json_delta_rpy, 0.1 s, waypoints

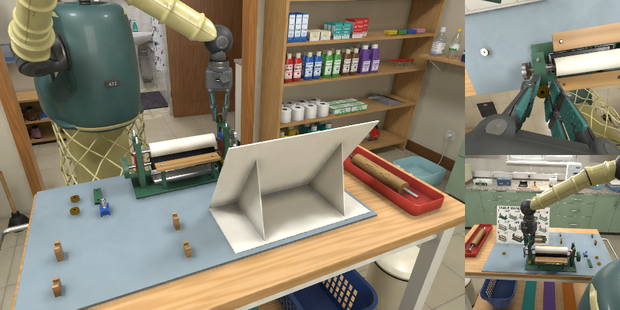R 670 173 1066, 1 0 -100, -67 -74 -1, 20. Base. Camera 1475 -445 1439, -68 57 -46, 64 77 0

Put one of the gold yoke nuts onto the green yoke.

{"arm": {"position": {"x": 0.3, "y": -3.0, "z": 0.1}, "rotation": {"roll": -0.4, "pitch": -0.2, "yaw": -32.2}, "grip": 0.32}}
